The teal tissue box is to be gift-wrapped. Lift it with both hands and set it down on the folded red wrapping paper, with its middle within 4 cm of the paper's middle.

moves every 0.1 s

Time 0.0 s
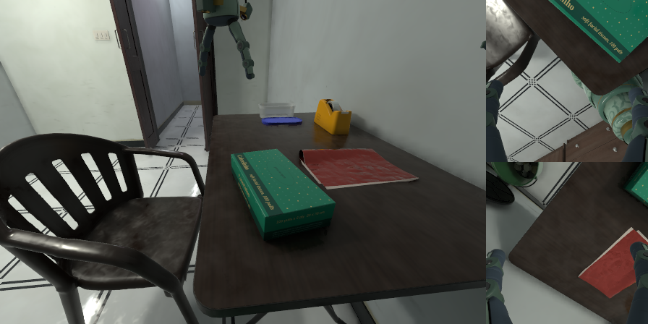C527 R562495293500600500424500564083t500451596i500549597e587462236 L491503333500600500577500436083t500550596i500451597e431469314

R500499498t500501500i500499500 L500499498t500499500i500501500
R499500500501501501500t500509500i500488500 L500500498501501500500t500490500i500512500
R497502503503502502500t500512500 L501500498502502501500t500488500
R493505507507504505500t500511500i500489500 L501502497504505502500t500489500i500511500
R489507511510506508500t500509499i500490499 L502503496506508503500t500492499i500510499
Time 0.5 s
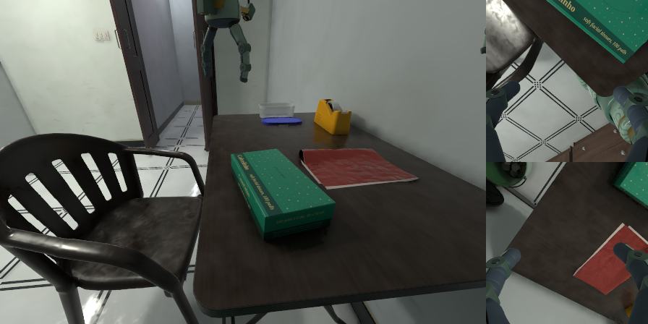C527 R560497296495600507427492568064t500462597i500537597e588463236 L491504333498600504573504432064t500538597i500463597e431469314

R487508514512507509500t500507500i500489500 L503504496507509503500t500493500i500511500
R486509515513508510500t500506500i500489500 L503504496508509503500i500511500
R487509515513508510500t500505500i500488500 L502505495508509503500t500495500i500505500
R487509515513508510500t500506500i500488500 L502505495508510503500t500494500i500505500
R486509515512508510500t500507500i500488500 L502504495508510503500t500493500
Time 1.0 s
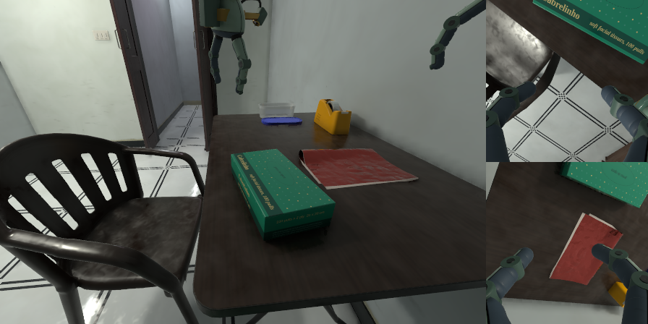C527 R552502306480593532441463572038t500472597i500521597e588471236 L492507331495598519559519422044t500529597i500474597e432469315

R486510515512508509500t500507500i500495500 L502504496507509504500t500499500i500510499
R486510515513507509500t500509500i500495500 L502505496507509504500t500485497i500529490
R487509515513507510500t500504500i500496499 L503505495508509503500t500493499i500510498
R487509515513508510500t500512497i500480492 L502504495508509503500t500499500i500493501
R486510515513508509500t500505500i500499500e497515502 L502504496507509503500
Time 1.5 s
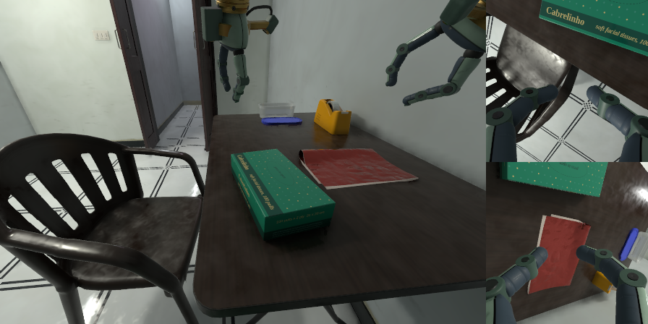C527 R545507315472578556460438567013t500484596i500507594e588480236 L493510330493594534544533416025t500521596i500485595e433470315

R486510515512508509500t500504500i500501500 L502505496507510503500
R486509515512508510500t500500501i500509503 L502505496508510504500
R486509515513507510500 L502504495508509504500
R487510514513507509500 L503504495507509503500
R489508511510506508500 L502504496506508502500
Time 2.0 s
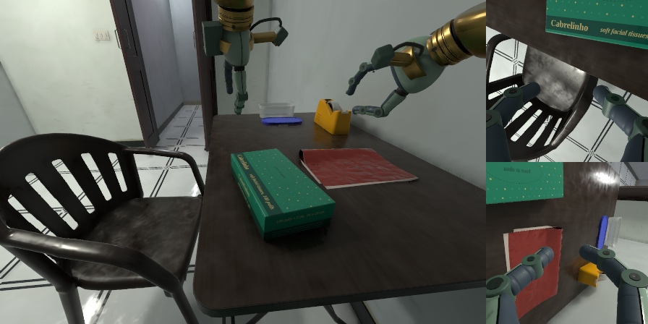C527 R537513324469558576481418555018t500485596i500514597e584491238 L495513328495588547526547416036t500524596i500476597e434471316

R492504507507504505500 L501502497504505502500
R496502503504503503500 L500500498503502501500
hold
L500500498500500500500
hold
L500499499
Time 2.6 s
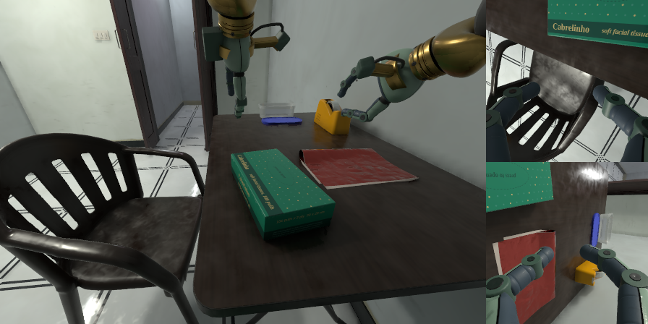C527 R536514326469553579487415551018t500485596i500514597e582496238 L495513328495586550523550416037t500524596i500476597e434472316

R500499499
R500500499 L500500499
R500504499e498509501 L500504499e501508501
R500511499e496523500 L500511498e501521501
R500519499e495532500 L500518499e502531501
R500524498e495535499 L500524499e502534501
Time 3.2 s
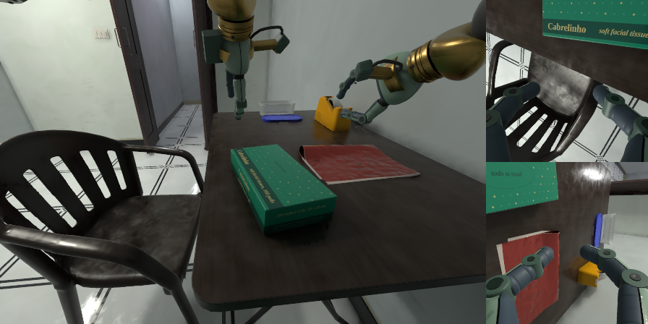C527 R536515327469553579487415551018t500485596i500514597e581500238 L495514328495586550523550416037t500524596i500476597e434476316

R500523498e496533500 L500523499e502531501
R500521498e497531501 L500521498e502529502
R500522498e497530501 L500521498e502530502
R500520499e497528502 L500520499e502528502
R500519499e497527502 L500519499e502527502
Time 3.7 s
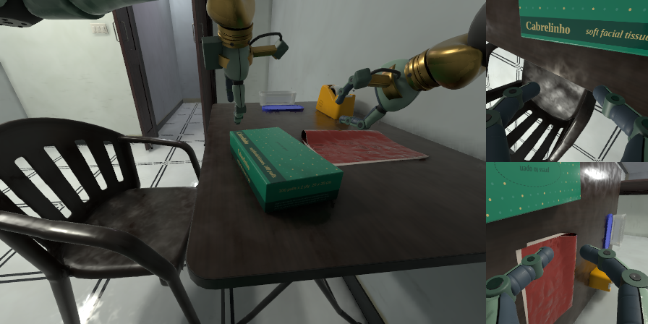C527 R536516326470553579487415551018t500485596i500514597e579506238 L495515328495586550523550416037t500524596i500476597e434480316

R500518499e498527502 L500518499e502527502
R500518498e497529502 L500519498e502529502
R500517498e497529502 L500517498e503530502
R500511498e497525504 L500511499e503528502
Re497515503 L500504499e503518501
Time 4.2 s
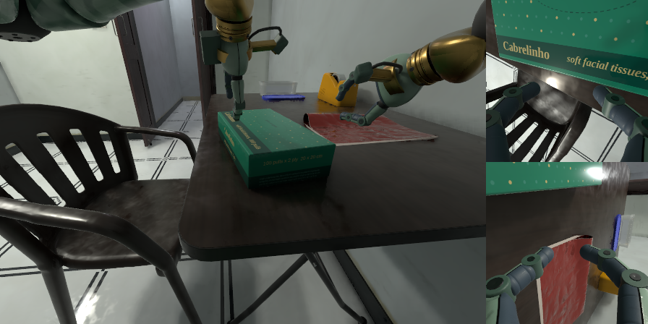C527 R535514326469553579487415551018t500485596i500514597e577510238 L494514328495586550523550416037t500524596i500476597e434484316

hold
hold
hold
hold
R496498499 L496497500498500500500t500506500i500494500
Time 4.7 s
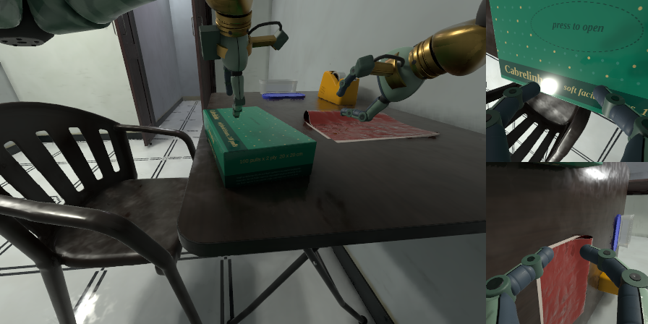C527 R535513326470553579487415551018t500485596i500514597e577510239 L494513328496587550523549416037t500524596i500476597e435485316

R491494499 L490493502496500499500t500514500i500486500
R484489499 L482488504493500498500i500487500
R479485499 L477485506489500497500
R477483499 L475483508488501496500
R478483499 L475483507489501496500
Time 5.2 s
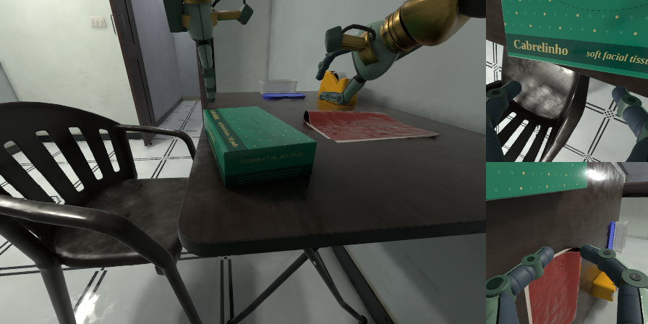C527 R525507326470553579486415551018t500485596i500514597e573509244 L483506331500594534524533409063t500538596i500463597e422474309

R483487499 L481487505492500497500
R489492499 L489491503495500499500
R495496499 L495495501497500500500
hold
R500499498
hold
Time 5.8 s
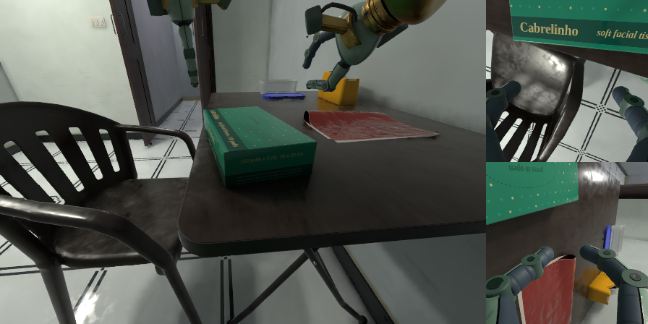C527 R521504326469553579486415551018t500485596i500514597e571508248 L479503333502596527525526407064t500538596i500463597e418469304

hold
hold
R500499498 L500500498
L500500497
R500499498
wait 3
Re513482502
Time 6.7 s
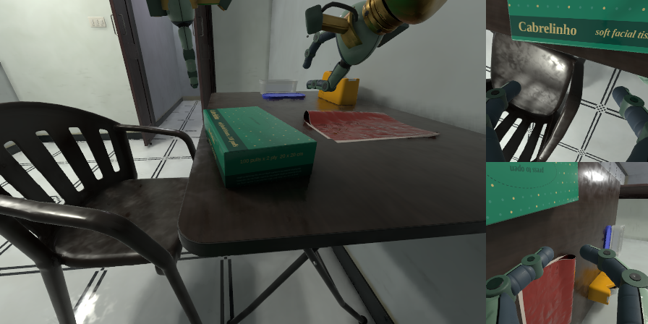C527 R521504326469553579487415551018t500485596i500514597e571508248 L479503332502596527525526407064t500538596i500463597e417469304

Re524462503
Re524453504
Re519450504
Re512451505
Re506451505
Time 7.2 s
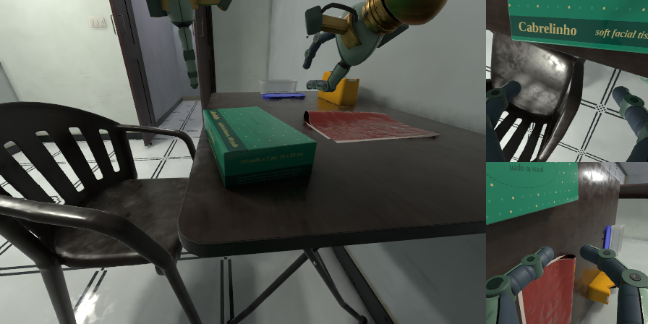C527 R521504326470553579486415551018t500485596i500514597e581484249 L479503332502596527525526407064t500538596i500463597e417469304

Re502452504
Re495452505
Re492455504
Re488460504
Re484464505
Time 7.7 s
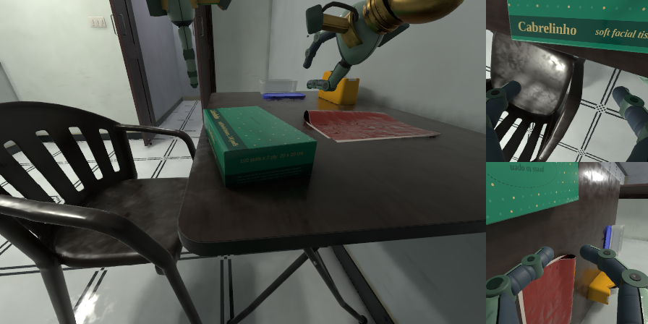C527 R521503326470553579486415551018t500485596i500514597e579460252 L479503332502596527525526407064t500538596i500463597e417469304

Re482465504
Re480469504
Re480473503
R500499498e482480503
Re489489502
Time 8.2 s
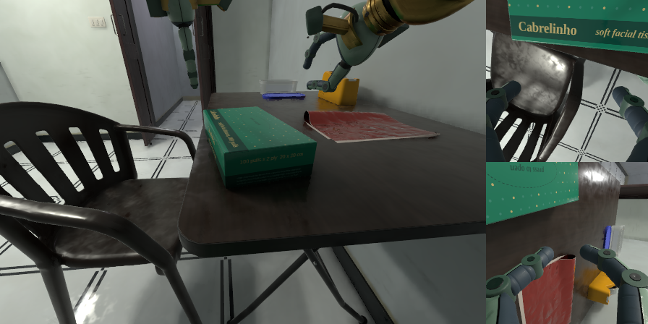C527 R521504326469553579486415551018t500485596i500514597e569444253 L479503332502596527525526407064t500538596i500463597e417469304

hold
hold
hold
R500503499e511517500 L500503499e501503501
R500511499e525543500 L500510499e501508501
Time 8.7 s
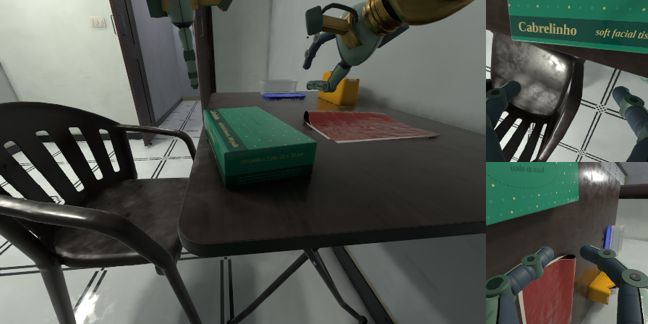C527 R521504326470553579486415551018t500485596i500514597e570445253 L479504332502596527525526407064t500538596i500463597e418469304

R501518499e531563499 L501518499e502511500
R501521499e527573498 L500520499e501510499
R500518498e521575498 L500517498e501510499
R499510498e513570497 L499510498e501504499
R500502498e505550497 L499503498e501498499
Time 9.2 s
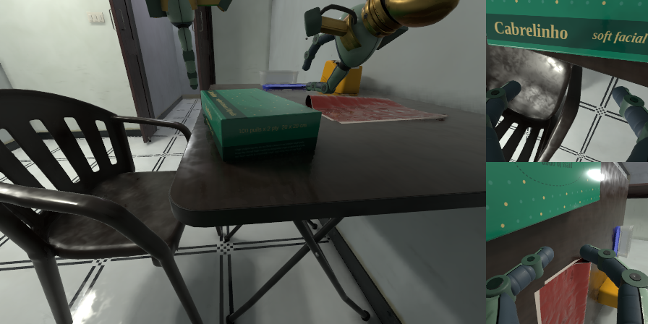C527 R521504325470553579487415552018t500485596i500514597e582473251 L479503332502596527525526407064t500538596i500463597e417463302

Re501523498
hold
L500499499
hold
R500501500 L500501498
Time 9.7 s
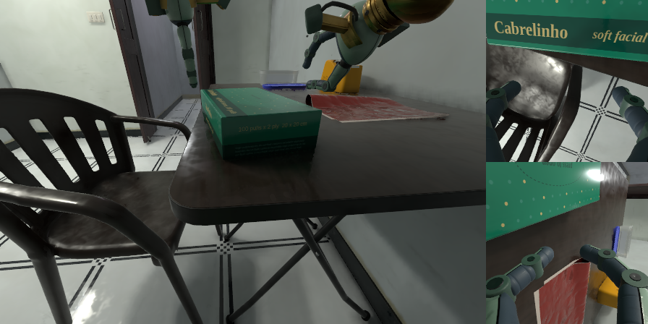C527 R521504325470553579486415551018t500485596i500514597e583478251 L479503332502596527525526407064t500538596i500463597e417462302

R499504501 L500505496
R498509503 L501509494
R498515505 L502514492
R498519506 L502519491
R498520506 L502521491
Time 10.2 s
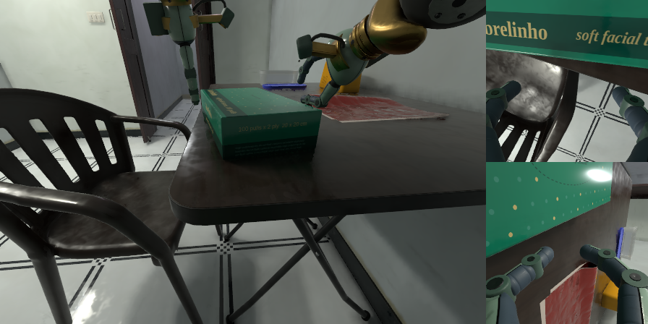C527 R520510328470553579486415551018t500485596i500514597e581483252 L479510329502596527525526407064t500538596i500463597e417462303

R498519504 L502519492
R498516501 L502515495
R497511499 L504510498
R494505498 L507505500
R492501497 L508501501
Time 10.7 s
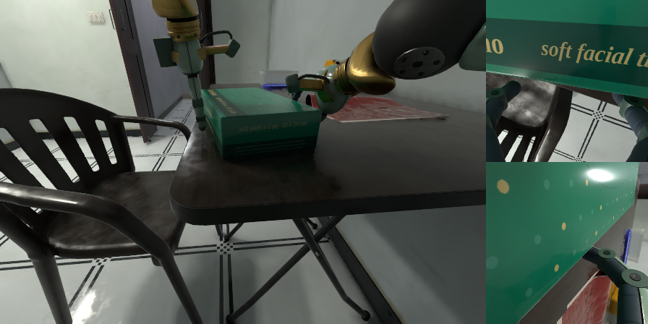C527 R518518329470553579486415551018t500485596i500514597e578489253 L481517328502596527525526407064t500538596i500463597e419467305

R492499496 L507500501
R494499497 L505499501
R497499498 L503499500
hold
hold
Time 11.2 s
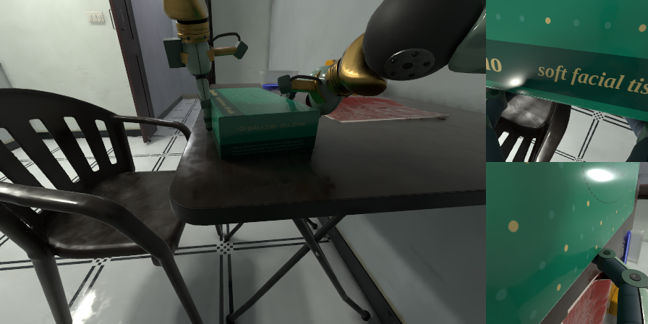C527 R517518329470553579486415551018t500485596i500514597e577490254 L483517328501596527524526407064t500537596i500462597e420471307

R496495498 L502495499
R496490498t500501500 L502490499
R496483497e500486504 L502483499
R496477497 L502476499
R496473498 L502472499i500501500
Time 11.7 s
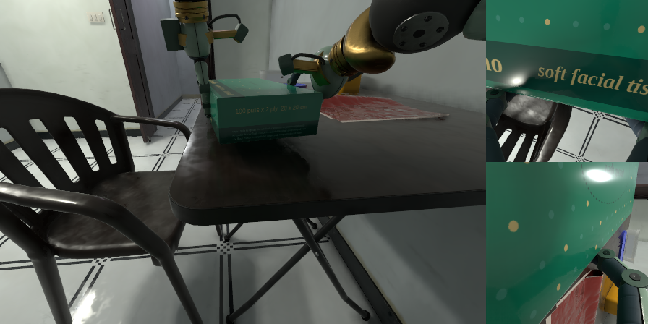C527 R517511329470553579486415551018t500485596i500514597e578484254 L484511328501596527524526406064t500537596i500462597e420471307

R496472498 L502472499t500501500
R496477498 L502477499
R496483497 L501483499
R496490497 L501490499
R496495498
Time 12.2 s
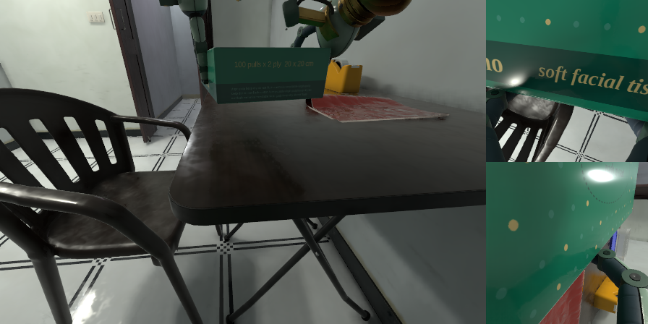C527 R517502329470553579486415551018t500485596i500514597e579478255 L484501328501596527524526406064t500538597i500463597e422472308

hold
L502498499
hold
Ri500500501
R497499498t500502500 L502498500
